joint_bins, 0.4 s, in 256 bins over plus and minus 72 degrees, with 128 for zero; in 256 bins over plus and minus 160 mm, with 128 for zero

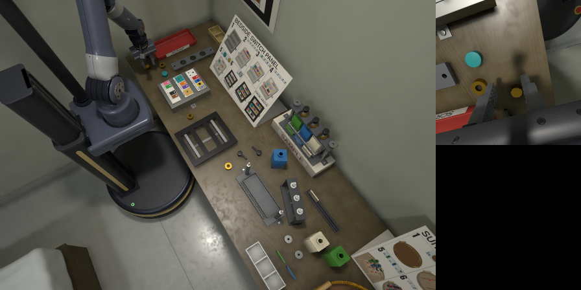R joints -46 34 117 -1 29 137, 280 223 79, 0 -1 -100, -100 0 0, 38. Torso joints 540. Base. Camera 132 -761 1122, 19 37 -91, 86 -51 -3

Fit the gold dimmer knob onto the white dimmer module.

120 135 119 128 129 136 88 128 128 128 128
